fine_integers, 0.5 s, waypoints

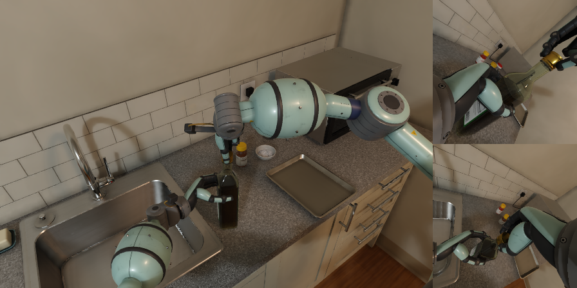R 592 54 1198, 0 0 -100, 81 -59 0, 23, tips 13 28 124, 24 65 125, 6 68 125, -10 43 56. L 594 54 1067, -48 -86 -16, -87 49 1, 56, tips 15 -11 124, 21 -82 125, 4 -82 125, -13 -82 121. Camera 107 365 1678, 69 -40 -61, -54 -84 -6
59248,5361,119763,27985,14227,3,2348,1300,2797,12374,2413,6471,12537,565,6819,12486,-999,4299,5572,59362,5415,106741,9149,-15482,7677,5626,1498,-1051,12408,2080,-8160,12532,432,-8194,12528,-1259,-8189,12106

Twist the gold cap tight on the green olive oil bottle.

59232,5277,119733,26942,16093,-25,2456,1222,2788,12378,2412,6572,12539,535,6871,12487,-996,4278,5581,59357,5399,106823,9219,-15516,7754,5840,1511,-981,12445,2083,-8259,12532,431,-8292,12528,-1259,-8288,12106
